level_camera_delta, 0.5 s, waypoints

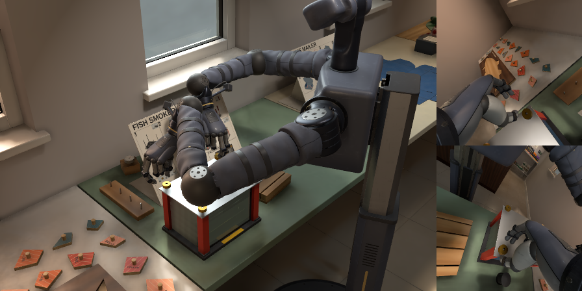R -11 854 1355, 0 100 0, 48 0 -88, 36, tips 14 21 125, 24 72 125, 6 72 125, -10 40 66, -22 39 60. L -183 828 1176, 0 100 0, 82 0 57, 35, tips 15 -22 124, 24 -72 125, 6 -72 125, -10 -40 66, -22 -39 60. Base. Camera 1062, -1 53 85, 100 1 0

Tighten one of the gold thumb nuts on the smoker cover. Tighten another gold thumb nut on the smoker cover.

R500500500500500500501t500500500i500500500m500500500r500500500l500500500 L515521524500477499501t500500500i500500500m500500500l500500500 B501500500
